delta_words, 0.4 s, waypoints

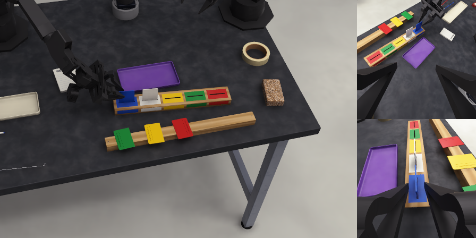R -96 1251 1071, 70 71 13, 18 0 -98, 26. L 121 1076 1307, -42 79 -45, -81 -11 57, 66. Camera 1326, 6 79 61, 100 -7 0

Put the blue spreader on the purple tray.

R right 10 down 11 tipaway 0 L right 0
